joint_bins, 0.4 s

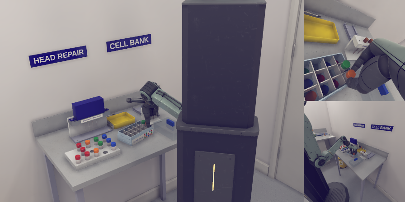R joints -69 -5 116 -32 -89 55, 328 356 70, 3 4 -100, 99 13 3, 8, tips 19 37 148, 21 74 150, 8 54 76, -14 52 68. Torso joints 697. Base. Camera -1081 -27 821, 89 23 -40, 23 -97 -4

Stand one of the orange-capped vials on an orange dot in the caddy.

128 129 128 128 126 128 23 129 126 128 128 131 128 128 128 128 128 128 128 128 128 128 128
